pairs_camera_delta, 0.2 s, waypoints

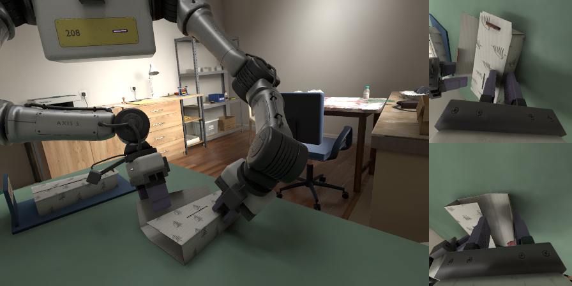R -125 131 549, 31 95 -4, -55 21 81, 44. L 23 134 518, -45 66 60, 65 71 -29, 19. Base. Camera 316, -8 -96 -27

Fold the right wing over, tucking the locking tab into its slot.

R: position x=+3 y=-2 z=-5 rotation rx=-2.6 ry=+0.4 rz=-2.4 grip=-1 | L: position x=-2 y=+5 z=+5 rotation rx=-0.2 ry=+0.3 rz=-0.2 grip=-1 | base forward=+0 left=+0 turn_left=+0.0
